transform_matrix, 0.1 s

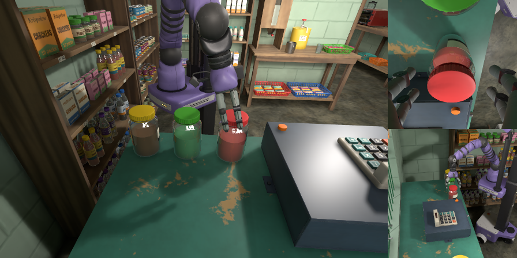R 239 541 153, -20 20 -96, -71 -71 0, 108, tips 19 -62 146, 18 62 147, -18 62 147, -18 -62 146. Camera 667 853 453, -55 -61 -56, -75 66 1
matrix: 0.678 -0.709 -0.195 0.239 -0.680 -0.705 0.201 0.541 -0.280 -0.003 -0.960 0.153; gripper: 0.108; thumb: 0.019 -0.062 0.146; index: 0.018 0.062 0.147; middle: -0.018 0.062 0.147; ring: -0.018 -0.062 0.146

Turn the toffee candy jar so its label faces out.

matrix: 0.678 -0.709 -0.197 0.247 -0.680 -0.706 0.200 0.522 -0.280 -0.002 -0.960 0.196; thumb: 0.018 -0.062 0.146; index: 0.018 0.063 0.146
